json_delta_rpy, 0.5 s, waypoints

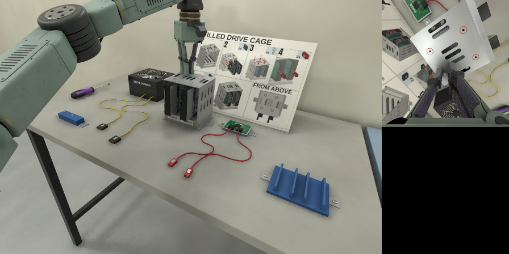R 867 -39 165, 0 0 -100, -79 61 0, 12. Base. Camera 202 -330 368, 80 32 -51, 40 -92 4

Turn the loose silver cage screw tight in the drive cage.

{"arm": {"position": {"x": 7.7, "y": -0.4, "z": -0.1}, "rotation": {"roll": 0.1, "pitch": 0.0, "yaw": 66.8}}, "base": {"forward": 0.1, "left": 0.0, "turn_left": 0.0}}
